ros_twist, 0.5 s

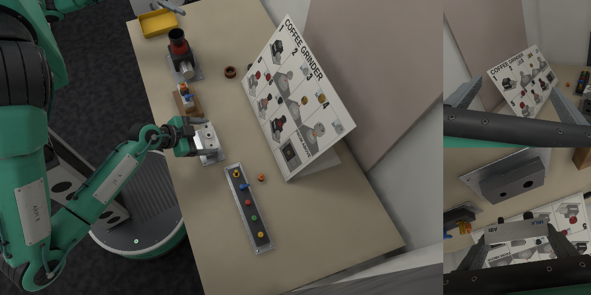R 375 -255 105, 79 -10 -60, 25 95 18, 87. L 525 72 326, 44 -90 -7, -85 -39 -36, 110. Base. Camera 231 -695 944, 17 41 -90, 87 -50 -6

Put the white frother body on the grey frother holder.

right_twist: {linear: {x: -0.012, y: 0.043, z: -0.027}, angular: {x: -0.29, y: -0.01, z: 0.13}}
right_gripper: {position: 0.078}
left_twist: {linear: {x: 0.000, y: 0.001, z: 0.000}, angular: {x: 0.00, y: 0.00, z: 0.00}}
left_gripper: {position: 0.110}
cmd_vel: {linear: {x: 0.000, y: 0.000}, angular: {z: 0.000}}
